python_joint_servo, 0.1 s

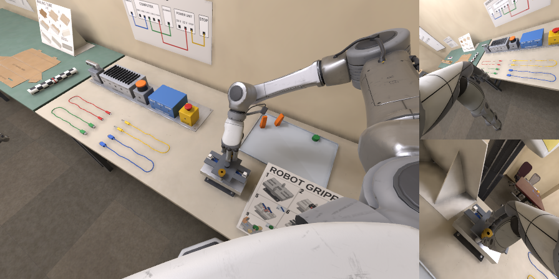R joints 70 61 -102 95 -54 63 63, 443 -217 135, 0 0 -100, -81 59 0, 17, tips 16 34 134, 28 67 135, 7 67 134, -11 45 63. L joints 1 80 8 144 62 -81 53, 473 399 372, 0 0 -100, -100 0 0, 104, tips 9 10 133, 25 -112 135, 6 -113 135, -11 -113 131. Torso joints 844. Base. Camera 124 -21 733, 56 -18 -81, -30 -95 0
right.servo_j([1.215, 1.059, -1.779, 1.651, -0.943, 1.094, 1.094])
right.gripper.move(0.017)
right.move_thumb(0.016, 0.034, 0.134)
right.move_index(0.028, 0.067, 0.135)
right.move_middle(0.007, 0.067, 0.134)
right.move_ring(-0.011, 0.045, 0.063)
left.servo_j([0.020, 1.399, 0.134, 2.516, 1.076, -1.407, 0.927])
left.gripper.move(0.104)
left.move_thumb(0.009, 0.010, 0.133)
left.move_index(0.025, -0.112, 0.135)
left.move_middle(0.006, -0.113, 0.135)
left.move_ring(-0.011, -0.113, 0.131)
torso.move(0.844)
base.move(0.000, 0.000, 0.000)

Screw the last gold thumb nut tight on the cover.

right.servo_j([1.177, 1.114, -1.762, 1.692, -0.909, 0.979, 1.206])
right.gripper.move(0.002)
right.move_thumb(0.020, 0.072, 0.116)
right.move_index(0.022, 0.047, 0.127)
right.move_middle(0.006, 0.049, 0.126)
right.move_ring(-0.011, 0.045, 0.061)
